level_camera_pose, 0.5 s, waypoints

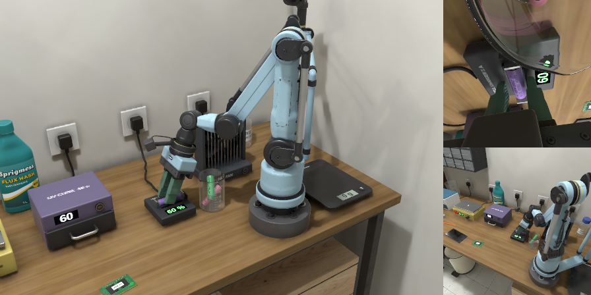R -149 686 1026, -33 92 -20, 54 1 -84, 27. Camera 738, 0 47 88, 100 1 0
R463671507467592480554501416027

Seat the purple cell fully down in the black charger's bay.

R463670506468592479554500416032
